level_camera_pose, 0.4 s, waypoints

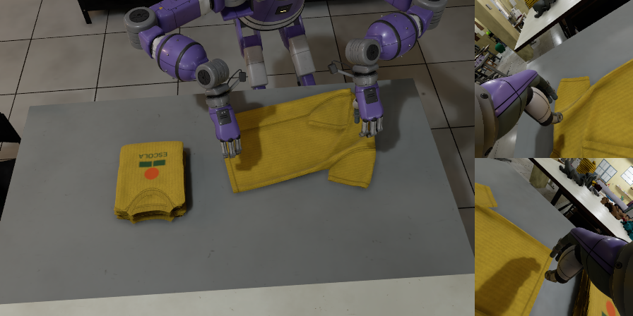R -79 1138 832, 0 100 3, 26 3 -96, 31, tips 15 24 125, 21 70 125, 4 70 125, -13 70 122. L 287 1128 876, -1 100 6, -26 -6 96, 31, tips 15 -24 124, 21 -70 125, 4 -70 125, -12 -70 122. Base. Camera 1237, -5 82 57, 100 6 0
R480785458500600503526503404031t500500500i500500500m500500500r500500500 L572782469499600506474494596031t500500500i500500500m500500500r500500500 B500500500

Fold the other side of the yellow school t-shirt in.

R485795441501600498526497404031 L571795442501600498474502596031
